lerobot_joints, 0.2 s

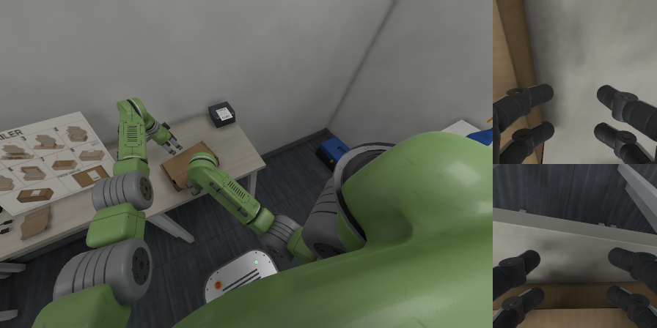R joints -26 -22 56 82 33 -117 -38, 486 -27 820, 35 6 -93, -21 98 -1, 56, tips 18 -36 146, 18 36 146, -18 36 146, -18 -36 146. L joints -10 50 20 27 159 105 -12, 714 29 862, 13 -24 -96, 98 20 9, 35, tips 19 26 146, 18 -26 147, -18 -26 146, -18 26 146. Torso joints 646. Base. Camera 98 -33 1481, 49 -26 -83, -46 -89 0
{"right_j1.pos": -26.3, "right_j2.pos": -22.4, "right_j3.pos": 55.9, "right_j4.pos": 82.0, "right_j5.pos": 33.2, "right_j6.pos": -116.8, "right_j7.pos": -38.2, "right_grip.pos": 44, "right_thumb_x.pos": 18.1, "right_thumb_y.pos": -36.2, "right_thumb_z.pos": 146.3, "right_index_x.pos": 18.4, "right_index_y.pos": 35.9, "right_index_z.pos": 146.3, "right_middle_x.pos": -18.4, "right_middle_y.pos": 35.9, "right_middle_z.pos": 146.0, "right_ring_x.pos": -18.4, "right_ring_y.pos": -36.0, "right_ring_z.pos": 146.2, "left_j1.pos": -10.3, "left_j2.pos": 50.4, "left_j3.pos": 20.1, "left_j4.pos": 26.8, "left_j5.pos": 159.1, "left_j6.pos": 105.1, "left_j7.pos": -11.6, "left_grip.pos": 28, "left_thumb_x.pos": 18.6, "left_thumb_y.pos": 25.6, "left_thumb_z.pos": 146.4, "left_index_x.pos": 18.4, "left_index_y.pos": -25.9, "left_index_z.pos": 146.9, "left_middle_x.pos": -18.4, "left_middle_y.pos": -25.9, "left_middle_z.pos": 146.4, "left_ring_x.pos": -18.4, "left_ring_y.pos": 25.7, "left_ring_z.pos": 146.2, "t1.pos": 646.1, "forward.pos": 0.0, "left.pos": 0.0, "turn_left.pos": 0.0}

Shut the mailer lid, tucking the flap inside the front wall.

{"right_j1.pos": -26.3, "right_j2.pos": -22.3, "right_j3.pos": 55.9, "right_j4.pos": 81.9, "right_j5.pos": 33.3, "right_j6.pos": -116.8, "right_j7.pos": -38.2, "right_grip.pos": 45, "right_thumb_x.pos": 18.1, "right_thumb_y.pos": -36.4, "right_thumb_z.pos": 146.3, "right_index_x.pos": 18.4, "right_index_y.pos": 36.2, "right_index_z.pos": 146.4, "right_middle_x.pos": -18.4, "right_middle_y.pos": 35.9, "right_middle_z.pos": 147.0, "right_ring_x.pos": -18.4, "right_ring_y.pos": -35.9, "right_ring_z.pos": 146.8, "left_j1.pos": -10.6, "left_j2.pos": 51.6, "left_j3.pos": 15.2, "left_j4.pos": 26.4, "left_j5.pos": 162.0, "left_j6.pos": 98.7, "left_j7.pos": -9.2, "left_grip.pos": 28, "left_thumb_x.pos": 18.6, "left_thumb_y.pos": 25.7, "left_thumb_z.pos": 146.4, "left_index_x.pos": 18.4, "left_index_y.pos": -26.0, "left_index_z.pos": 146.6, "left_middle_x.pos": -18.4, "left_middle_y.pos": -26.5, "left_middle_z.pos": 146.6, "left_ring_x.pos": -18.4, "left_ring_y.pos": 25.6, "left_ring_z.pos": 146.2, "t1.pos": 646.0, "forward.pos": -0.1, "left.pos": 0.0, "turn_left.pos": 0.0}
